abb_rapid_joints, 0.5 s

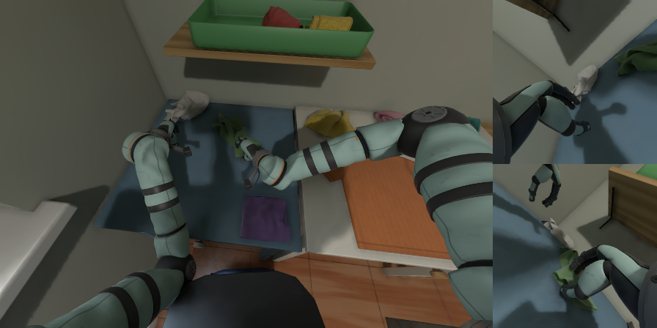R joints 95 44 -108 109 6 -66 136, 577 -11 765, 47 25 -85, 75 39 53, 32, tips 12 17 104, 18 61 105, 3 62 105. L joints 38 -13 16 114 9 -84 19, 611 213 812, 37 4 -93, -92 -12 -37, 35, tips 13 -16 105, 18 -63 105, 3 -63 105. Torso joints 143. Base. Head -3 41. Camera 212 -4 1237, 55 -4 -83, -5 -100 1
T_ROB_R: MoveAbsJ [95.2,43.8,-107.6,108.5,6.1,-66.1,136.2], vmax, fine, tool0;
T_ROB_R: g_MoveTo 31.7;
T_ROB_R: Set_thumb [12.4,17.2,104.4];
T_ROB_R: Set_index [18.0,61.5,105.2];
T_ROB_R: Set_middle [3.4,61.6,105.0];
T_ROB_L: MoveAbsJ [37.9,-13.3,16.2,114.4,8.6,-84.1,18.6], vmax, fine, tool0;
T_ROB_L: g_MoveTo 35.2;
T_ROB_L: Set_thumb [12.6,-15.6,104.5];
T_ROB_L: Set_index [17.8,-63.4,105.3];
T_ROB_L: Set_middle [3.3,-63.4,105.1];
Set_torso [142.7];
Set_base [0.0,0.0,0.0];
Set_head [-2.8,41.2];

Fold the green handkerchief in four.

T_ROB_R: MoveAbsJ [96.6,42.4,-108.3,106.1,6.1,-65.2,136.9], vmax, fine, tool0;
T_ROB_R: g_MoveTo 29.9;
T_ROB_R: Set_thumb [12.6,17.6,104.5];
T_ROB_R: Set_index [18.0,61.3,105.2];
T_ROB_R: Set_middle [3.4,60.9,105.0];
T_ROB_L: MoveAbsJ [38.1,-13.3,16.3,114.6,8.7,-84.4,18.6], vmax, fine, tool0;
T_ROB_L: g_MoveTo 34.8;
T_ROB_L: Set_thumb [12.7,-15.2,104.5];
T_ROB_L: Set_index [17.9,-63.0,105.3];
T_ROB_L: Set_middle [3.2,-63.4,105.1];
Set_torso [141.7];
Set_base [0.1,0.0,0.0];
